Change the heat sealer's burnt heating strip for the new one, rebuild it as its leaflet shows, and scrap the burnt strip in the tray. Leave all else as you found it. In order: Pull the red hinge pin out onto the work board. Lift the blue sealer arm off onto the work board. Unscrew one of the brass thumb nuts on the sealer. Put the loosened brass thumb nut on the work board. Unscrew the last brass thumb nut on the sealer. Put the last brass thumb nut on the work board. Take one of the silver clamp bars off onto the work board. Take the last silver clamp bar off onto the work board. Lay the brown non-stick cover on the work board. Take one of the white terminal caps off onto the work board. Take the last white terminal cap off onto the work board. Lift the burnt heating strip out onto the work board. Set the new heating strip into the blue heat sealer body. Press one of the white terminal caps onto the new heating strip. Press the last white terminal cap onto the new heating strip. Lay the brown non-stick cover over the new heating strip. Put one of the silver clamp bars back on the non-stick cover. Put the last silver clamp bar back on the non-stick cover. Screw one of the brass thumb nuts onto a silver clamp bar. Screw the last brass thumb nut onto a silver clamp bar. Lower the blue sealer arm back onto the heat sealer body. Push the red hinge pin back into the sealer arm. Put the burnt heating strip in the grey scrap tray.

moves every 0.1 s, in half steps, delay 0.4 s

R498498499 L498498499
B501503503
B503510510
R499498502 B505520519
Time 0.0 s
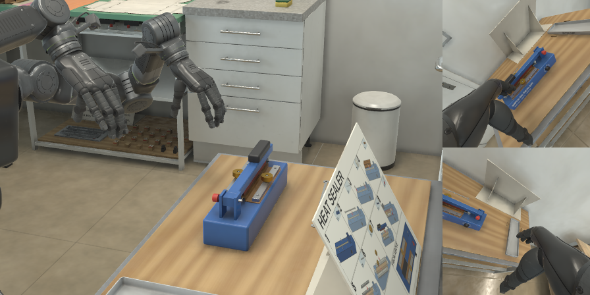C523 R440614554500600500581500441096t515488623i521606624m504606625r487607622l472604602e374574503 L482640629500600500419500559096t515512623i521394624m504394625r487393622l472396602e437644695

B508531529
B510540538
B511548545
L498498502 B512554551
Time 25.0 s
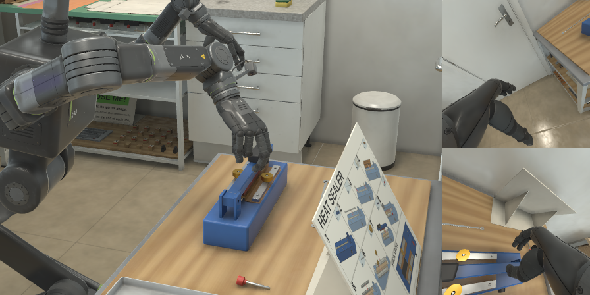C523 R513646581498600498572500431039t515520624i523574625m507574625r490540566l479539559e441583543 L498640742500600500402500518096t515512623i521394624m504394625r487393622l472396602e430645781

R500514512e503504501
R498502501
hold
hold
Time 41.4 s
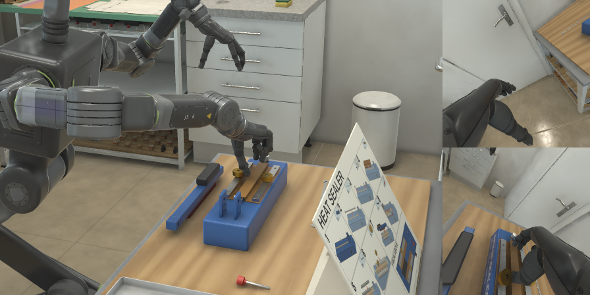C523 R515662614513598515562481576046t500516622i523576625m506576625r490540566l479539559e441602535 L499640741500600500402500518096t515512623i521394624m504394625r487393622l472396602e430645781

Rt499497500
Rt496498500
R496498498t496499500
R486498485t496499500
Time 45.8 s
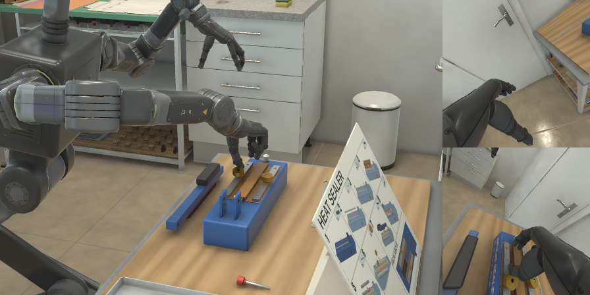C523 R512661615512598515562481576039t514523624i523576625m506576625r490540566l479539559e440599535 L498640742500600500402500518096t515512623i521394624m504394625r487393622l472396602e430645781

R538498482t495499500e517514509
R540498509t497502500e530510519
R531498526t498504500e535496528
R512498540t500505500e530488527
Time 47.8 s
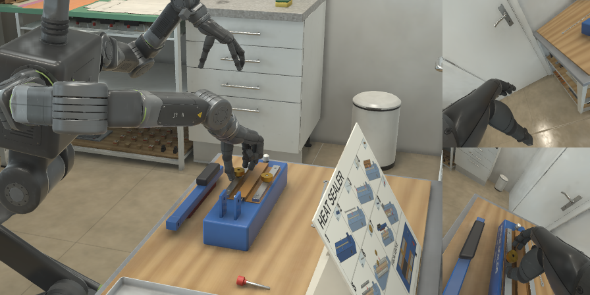C523 R508663605505600506564492577046t515516625i523576625m506576625r490540566l479539559e436599532 L498640741500600500402500518096t515512623i521394624m504394625r487393622l472396602e430645781

hold
hold
R497498499495500503500t500506500i500496500m500495500
R499496498491500505500
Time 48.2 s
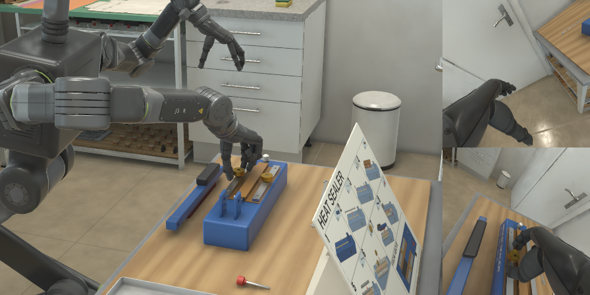C523 R508663605503600504564495577045t515517625i523576625m506576625r490540566l479539559e437597533 L498640741500600500402500518096t515512623i521394624m504394625r487393622l472396602e430645781

R500496500491500505500i500496500m500495500
Rt500505500i500496500m500495500
Rt500505500i500496500m500495500
Rt500505500i500496500m500495500
R498498497502498499500t500505500i500496500m500495500
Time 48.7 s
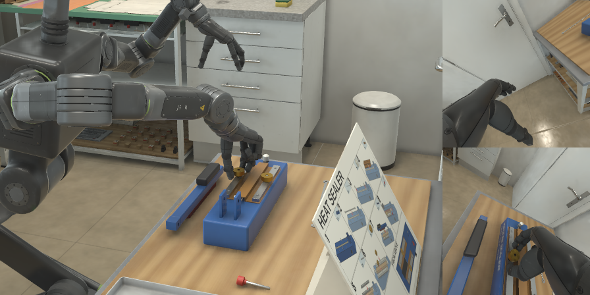C523 R508663605501600501564499577036t515522625i523573625m506572625r490540566l479539559e438596534 L498640741500600500402500518096t515512623i521394624m504394625r487393622l472396602e430645781

R499498498502494499500t500506499i500496500m500495500
R497498499500482500500i500496500m500495500
R497498499500468500500t500500499i500496500m500500499
R497500499500444500500t500504499i500499500m500498499
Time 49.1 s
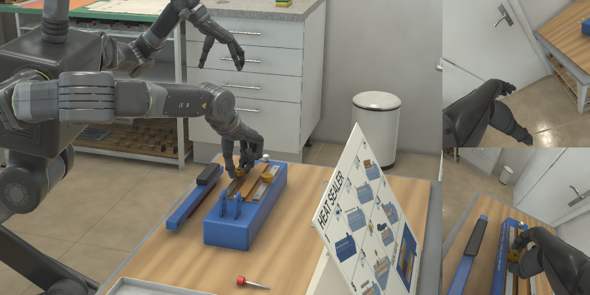C523 R508663605500600499564500577026t515527625i523568625m506566625r490540566l479539559e438595535 L498640741500600500402500518096t515512623i521394624m504394625r487393622l472396602e430645781

R498500497500422500500t501510498i500497499m500495498r500500498l500501499e535550516
R497498499500404500500t501514497i499496499m500493498r500500497l501500497
R497498499500400500500t501514496i499494498m500492497
R497498499501408502500i499493498r500500497l501500497e558528554
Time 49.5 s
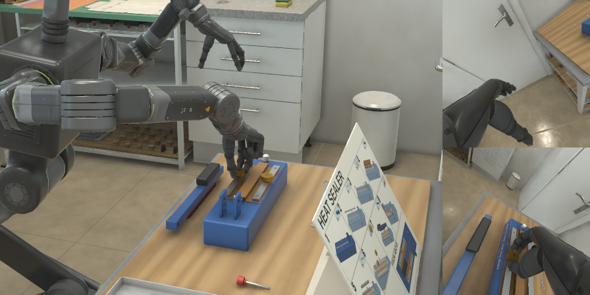C523 R508663605500600500552500586022t515528624i524565626m506565626r490540566l479539559e439599534 L498640742500600500402500518096t515512623i521394624m504394625r487393622l472396602e430645781

R497494499501422502500r500500497
R497490499500450500500l500500498
R497486499t502514496r500500497l500500498
R496480498
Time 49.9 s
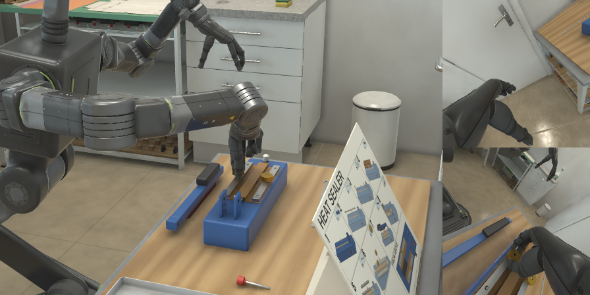C523 R508663605500600500493500600020t515530624i524565625m506564625r491540563l479539557e447608539 L499640741500600500402500518096t515512623i521394624m504394625r487393622l472396602e430645781

R496478498r499500497l500501498
R497480499
R499486498t501512497i499495499m500494498r500501498l500501498
R499492498t501509498i499496499m500495498l500501499
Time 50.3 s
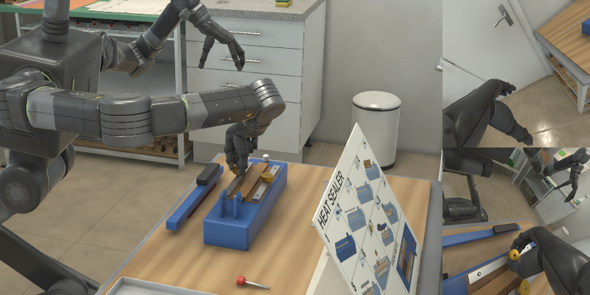C523 R508662605500600500465500594020t515530624i524565625m506564625r491540560l479539554e453610546 L499640742500600500402500518096t515512623i521394624m504394625r487393622l472396602e430645781

Rl500501499
Rr499501499l500501499
hold
hold
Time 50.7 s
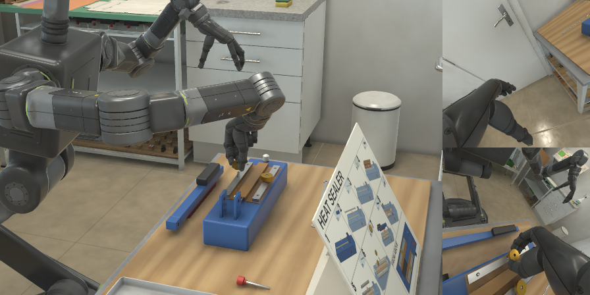C523 R508658605500600500465500594020t515530624i524565625m506564625r490540557l479540552e453608546 L498640742500600500402500518096t515512623i521394624m504394625r487393622l472396602e430645781

R496494505500504500500r500502499
R494490513500510500500
R490490527502516499500e491486493
R487494533502522499500
R487498533500522500500
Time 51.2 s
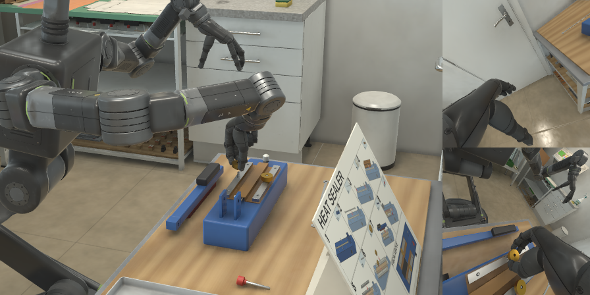C523 R508658605500600500465500594020t515529624i524565625m506564625r490542556l478541551e453608546 L498640742500600500402500518096t515512623i521394624m504394625r487393622l472396602e430645781

R489502532500524500500
R484508551502536499500
R476514577502552499500e490476494
R469518597500566500500t500511497e496454509
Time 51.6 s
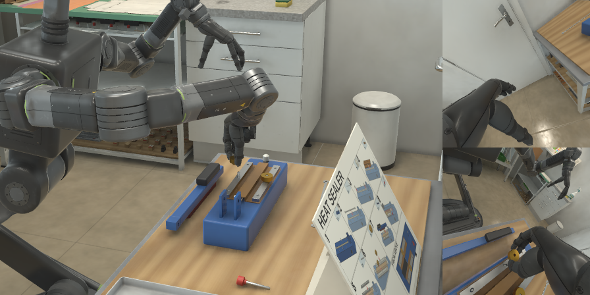C523 R506657610500600500476500597020t516529624i524565625m506564625r490543556l478541551e452606545 L498640742500600500402500518096t515512623i521394624m504394625r487393622l472396602e430645781

R467522605502572499500t501512496i499495498e507436531
R466524604503568498500t501514496i499494498m500494498e513414553
R467524598503562498500m500493498e513374597
R475520573503548498500i499493498e509378611
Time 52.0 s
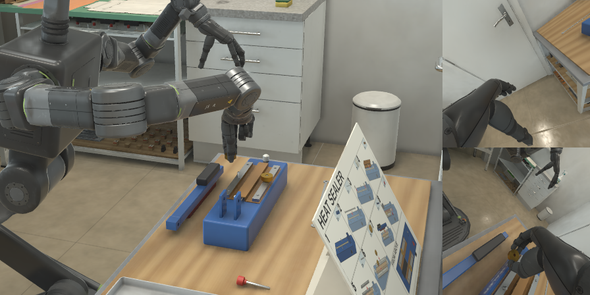C523 R503660622500600500503500600020t516529624i524565625m506564625r490543556l478541551e451604544 L499640741500600500402500518096t515512623i521394624m504394625r487393622l472396602e430645781

R482520548502534499500m500493497e504408597
R489522529502524499500e505444579
R489530525500522500500t500512496e510468573
R489530520500516500500t500511497i499494499m500494498
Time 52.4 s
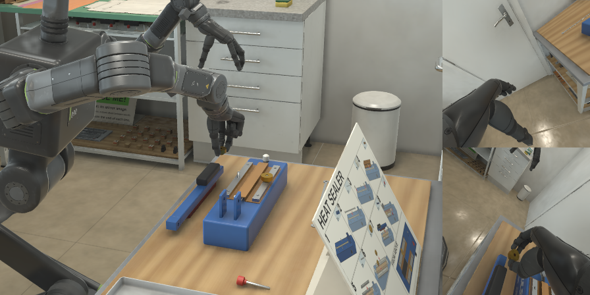C523 R497665642500600501545499589020t516530624i524566625m506564626r490543556l478541551e453588554 L498640741500600500402500518096t515512623i521394624m504394625r487393622l472396602e430645781

R491526517500512500500t500512497
R496530509502508499500t501512497e524548486
R497542506502506499500e531576470
R497546502e529580471
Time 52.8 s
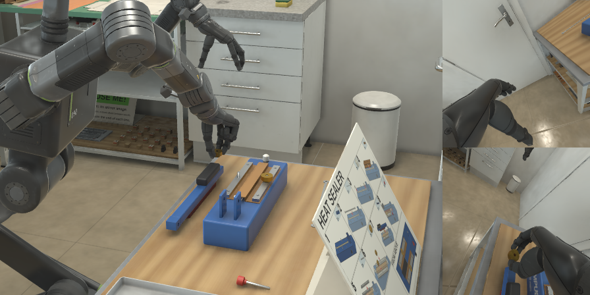C523 R495670648500600501559499580020t515530624i524565625m506563625r490543556l478541551e454574570 L498640741500600500402500518096t515512623i521394624m504394625r487393622l472396602e430644781

R498536501t501511497i499495498m500494498e521560481
R499522498t500505499i500498499m500497499e510534489
Rt500499500i500501500m500501500e505520492
R499502498
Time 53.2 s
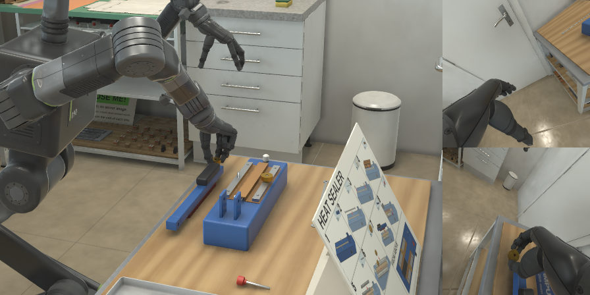C523 R494677650500600501563499577020t515530624i523565625m506564625r490543556l478541551e458582570 L498640741500600500402500518096t515512623i521394624m504394625r487393622l472396602e430645781

Rt500498500i500502500m500502500
Rt500498500i500502500m500502500
Rt500496500i500504500m500504500
Rt500491500i500509500m500510500r500498504l500499503
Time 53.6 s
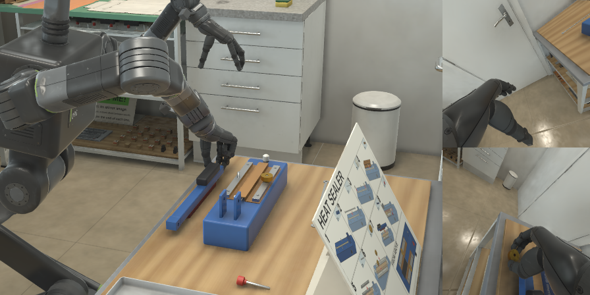C523 R495681650501600502563498577022t515528624i524566625m506565626r490543556l478541551e461590567 L498640742500600500402500518096t515512623i521394624m504394625r487393622l472396602e430645781

Rt500491500
Ri500505500r500498507l501498506
Rr500500504l501499503
R498492497r500500503
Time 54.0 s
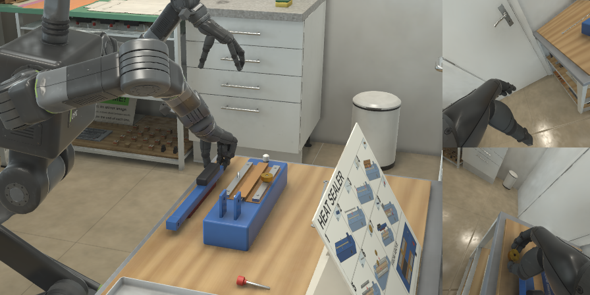C523 R495682650501600501563498577029t515525624i524570625m506568626r490543556l478541551e461591567 L498640742500600500402500518096t515512623i521394624m504394625r487393622l472396602e430645781

R498472497r500500502l500500502
R498454497500502500500r500500502
R500446496500506500500r500500502
R502452492500510500500r500500502l500500502
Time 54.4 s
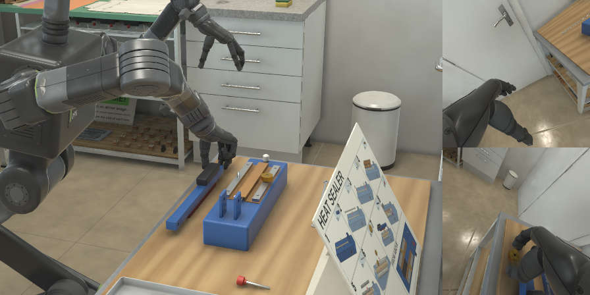C523 R495682650501600502563498577044t515518624i524576625m506576626r490541562l479539556e461591567 L498640742500600500402500518096t515512623i521394624m504394625r487393622l472396602e430645781

R506458487500516500500e484468500
R509464483500520500500r500499501
R509470481500524500500l501500501
R509474476500528500500
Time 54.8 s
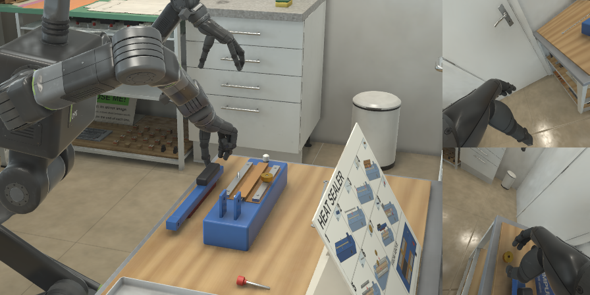C523 R495674650501600502565499576044t515517624i524576625m506576626r490541565l478539558e458585567 L498640742500600500402500518096t515512623i521394624m504394625r487393622l472396602e430645781

R514474469500538500500
R519474461500548500500e487484494
R523476456500556500500e489482502
R525480455498556501500
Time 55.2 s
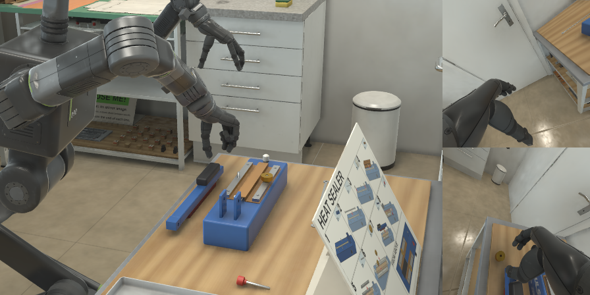C523 R497668647501600501575499566044t515517624i524576625m506576626r490540566l479539560e455580566 L498640742500600500402500518096t515512623i521394624m504394625r487393622l472396602e430645781

R520484463498548501500
R517488467500542500500
R521488457499554498500
R528486444499568498500e500484523
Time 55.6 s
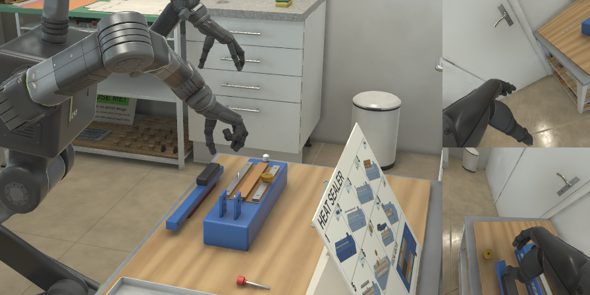C523 R501664639501600501592499539044t515517624i524576625m506576626r490540566l479539560e453578564 L498640741500600500402500518096t515512623i521394624m504394625r487393622l472396602e430645781

R532484437498578501500e501482530
R535484438498580501500e507488531
R535484438498580501500e517514518
R533488439498580501500e520520514
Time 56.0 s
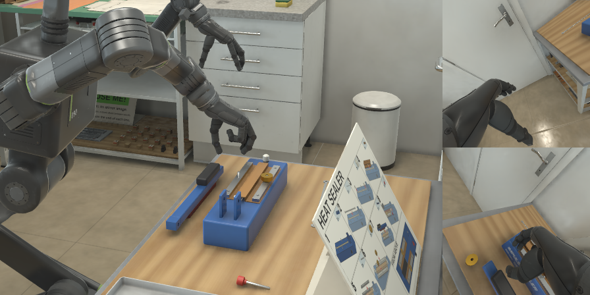C523 R505661632501600501600499505044t515517624i524576625m506576626r490540566l479539560e452576565 L498640741500600500402500518096t515512623i521394624m504394625r487393622l472396602e430645781

R532492437500580500500e527540507
R532492440500576500500e526542505
R527494447500566500500e527548503
R522496455498556501500e524540509
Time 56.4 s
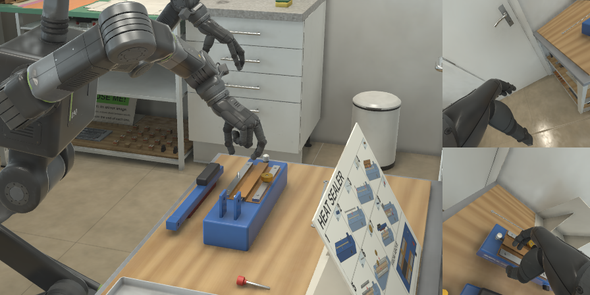C523 R512658620501600500589499454044t515517624i524576625m506576626r490540566l479539560e453575569 L498640742500600500402500518096t515512623i521394624m504394625r487393622l472396602e430645781

R519496461498548501500e518526515
R520496463500546500500e514514520
R522498459500550500500
R521498460500548500500
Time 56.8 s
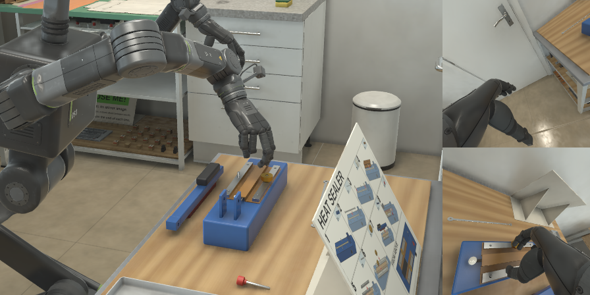C523 R518657609500600500557500418044t515517624i524576625m506576626r490540566l479539560e458582569 L499640741500600500402500518096t515512623i521394624m504394625r487393622l472396602e430645781

R510500473500532500500
R503498489
hold
hold
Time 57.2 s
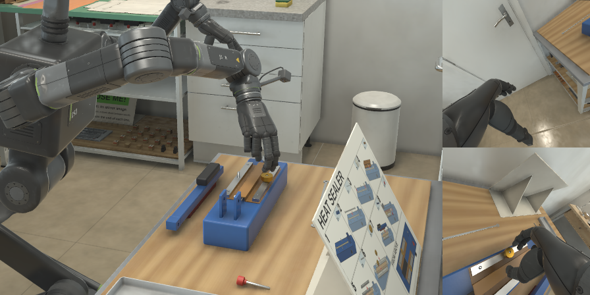C523 R523657602500600500528500404044t515517624i524576625m506576626r490540566l479539560e461586572 L498640742500600500402500518096t515512623i521394624m504394625r487393622l472396602e430645781

hold
hold
R499510498
R499522498
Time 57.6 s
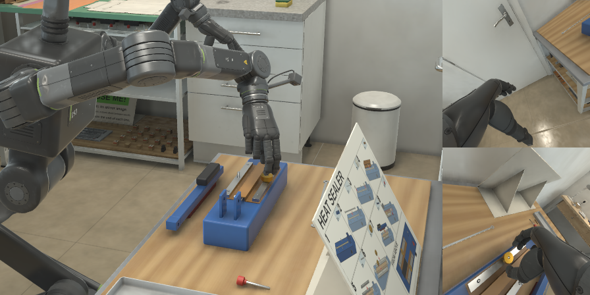C523 R524657600500600500518500402044t515517624i524576625m506576626r490540566l479539560e462588573 L498640741500600500402500518096t515512623i521394624m504394625r487393622l472396602e430645781

R497530499
R497526499t500503500i500497500m500496500
R497520499t500505500i500495500m500494500
R496514498t500505500
Rt500504500i500495500m500494500
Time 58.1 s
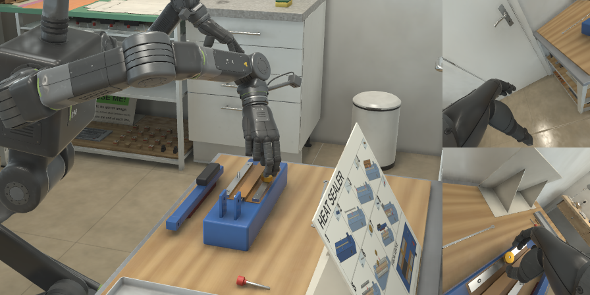C523 R524659600500600500518500402044t515517624i524576625m506576626r490540566l479539560e463590574 L498640742500600500402500518096t515512623i521394624m504394625r487393622l472396602e430645781

Rt500504500i500495500m500494500
R499498498t500504500i500495500m500494500
R499498498500496500500t500504500i500495500m500494499
R499498498500472500500t500504500i500495500m500494499
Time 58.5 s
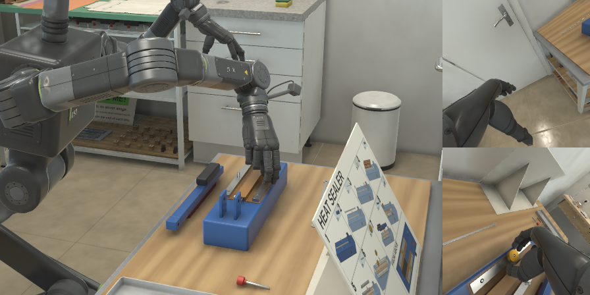C523 R524664600500600500519500402035t515521624i524572625m506571626r490540566l479539560e464592573 L498640742500600500402500518096t515512623i521394624m504394625r487393622l472396602e430645781

R497498499500444500500t500504500i500495500m500499500e483502452
R497498499502418499500t499500500i500495500
R497498499502404499500t499505499i500498500m500497499
R497498499500396500500t500513497i499494498m500492497r500501498l500500498e457496419
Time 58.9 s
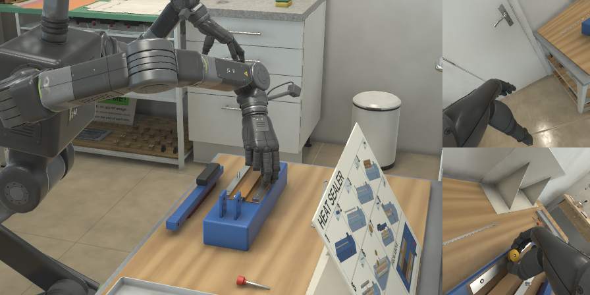C523 R524664600500600500519500402025t515526624i524566625m506564626r490540566l479539560e464592573 L498640742500600500402500518096t515512623i521394624m504394625r487393622l472396602e430645781

R497498499500394500500t501521493i498490496m500489495r500500497
R497498499502394499500t501522493i498488496m500489495l501500497e449504421
R497496499502394499500t501522492i498487495m499488495r500500497
R497496499502398499500t500515496i499490497m499492497r500500497l501500497
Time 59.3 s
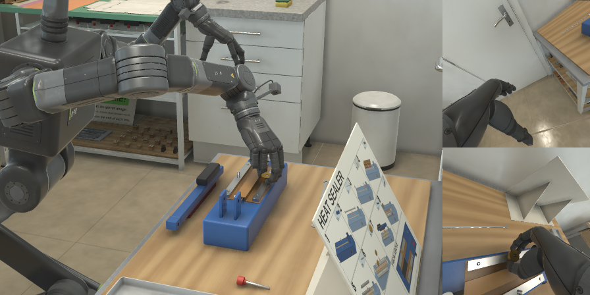C523 R524664599500600500562500421022t516527625i524564626m506563626r490540566l479539560e459592562 L498640741500600500402500518096t515512623i521394624m504394625r487393622l472396602e429645780

R497498499502404499500t500516495i498489497m500491497r500500497
R497498499502410499500t500518494i498488496m500489496r500500497l500500498e473524462
R497498499502416499500t500521493i498487496m500488495r500500497l500500498
R497498502500420500500l500500498e495550480
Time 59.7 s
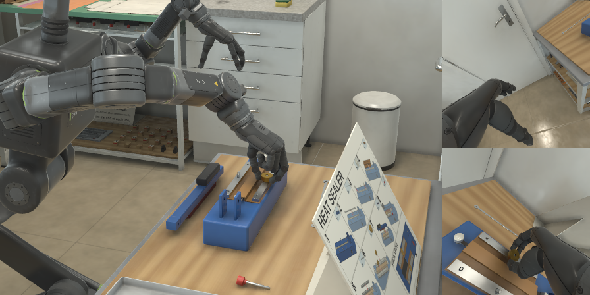C523 R524664599499600500598501481019t516529624i524564626m506562625r490540563l479539557e449593547 L499640741500600500402500518096t515512623i521394624m504394625r487393622l472396602e430645781

R497498499501422502500i498487496r500501498l500501498
R496498500503428501500t501516495i498490497m500491496
R495496499507452496500t501506499i499497499m500497499r500500501l500500501
R495494499509478492500t501500500i500501500m500501500
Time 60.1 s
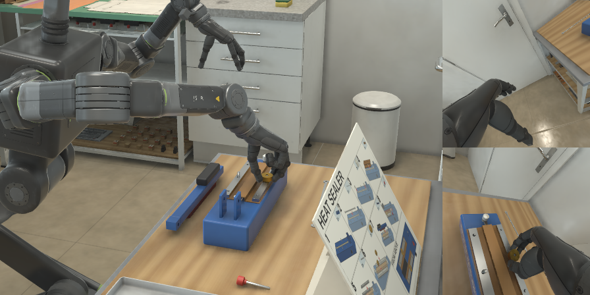C523 R524664599500600499592500540019t516529624i524564626m506562625r490540559l479539554e444598539 L499640741500600500402500518096t515512623i521394624m504394625r487393622l472396602e430645781

R494496497512494488500t501499500i500502500m500501500
R495496499513500487500t500498500i500502500m500502500
R501494502515500486500t500498500i500502500
R509488507516500488500t500495500i500505500m500506499r500500501l500500501
